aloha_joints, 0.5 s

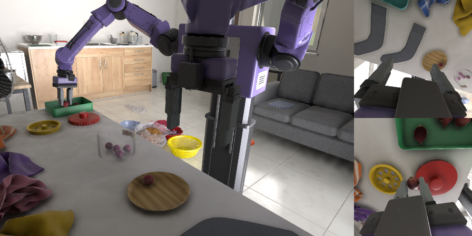R joints 161 54 -38 89 -18 -44 67, 365 -639 878, 11 0 -99, -99 4 -11, 31. L joints 132 12 21 62 2 -89 38, 625 240 1074, 0 0 -100, 0 -100 0, 94. Torso joints 760. Base. Camera 963 430 1234, -77 -54 -35, -58 81 5
[2.303, 0.218, 0.362, 1.088, 0.029, -1.549, 0.670, 1.00, 2.801, 0.947, -0.667, 1.561, -0.316, -0.765, 1.162, 0.33, 0.760, 0.000, 0.000, 0.000]

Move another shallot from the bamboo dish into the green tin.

[2.301, 0.217, 0.362, 1.082, 0.031, -1.553, 0.671, 1.00, 2.655, 1.037, -0.872, 1.331, 0.145, -0.755, 0.764, 0.30, 0.759, 0.000, 0.000, 0.000]
